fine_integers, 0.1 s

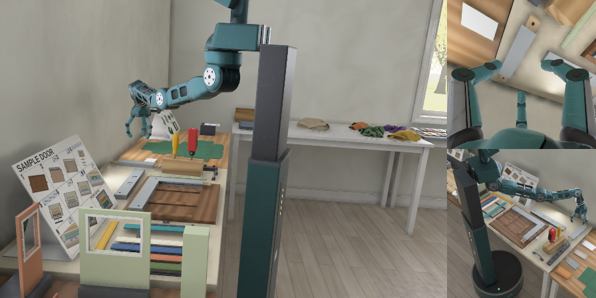R 600 -357 967, -1 3 -100, -22 98 3, 78, tips 0 -47 153, 41 24 153, -41 24 153. Base. Camera -344 1295 1379, 29 -93 -24, -95 -31 7
60011,-35709,96652,3412,-31202,-518,7814,0,-4708,15255,4097,2366,15256,-4132,2386,15251,0,0,0

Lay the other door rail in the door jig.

60016,-35719,94339,3412,-31199,-525,7855,0,-4671,15253,4076,2338,15233,-4112,2347,15247,-10,0,-4
